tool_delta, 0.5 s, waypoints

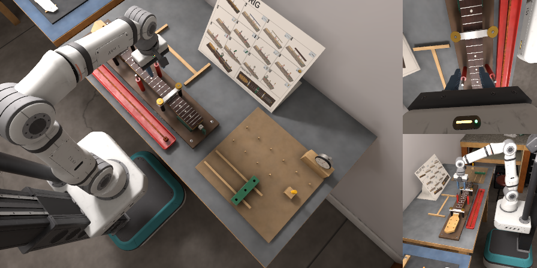R -173 754 488, 0 100 1, -74 1 -67, 43. Camera 891, -2 95 31, 100 2 0

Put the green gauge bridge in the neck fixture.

R704518526499501427500
